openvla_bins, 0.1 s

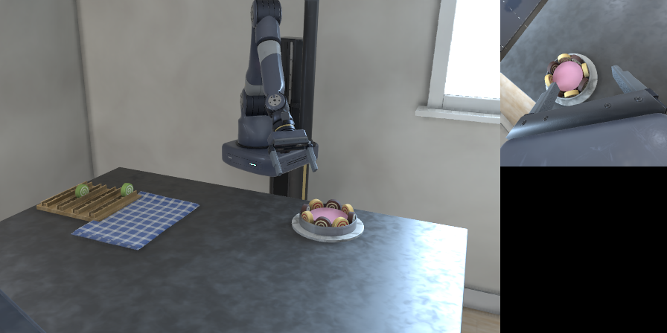R 137 8 1420, 24 88 -41, -93 9 -34, 104. Base. Camera 1376, 1 -94 -33

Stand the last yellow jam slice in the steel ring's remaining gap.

128 128 130 128 128 128 254 128 128 128
